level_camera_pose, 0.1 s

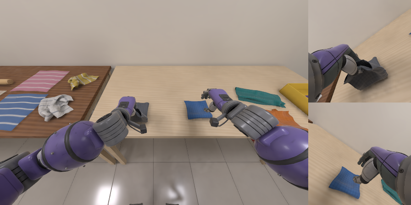R 242 363 323, -1 90 45, 0 -45 90, 44, tips 15 17 124, 21 76 125, 4 76 125, -12 77 122. L -98 391 301, 0 93 37, 0 37 -93, 0, tips 15 -40 124, 21 -54 125, 4 -55 124, -13 -51 122. Base. Head 0 48. Camera 1291, 0 74 67, 100 0 0
R561591331499590545500455590044t500500500i500500500m500500500r500500500 L475598325500593537500537407000t500500500i500500500m500500500r500500500 B500500500 E500500

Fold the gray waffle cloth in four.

Rm500501500r500501500 L476598329500597526501526403001t500501500i500501500m500501501r500501500
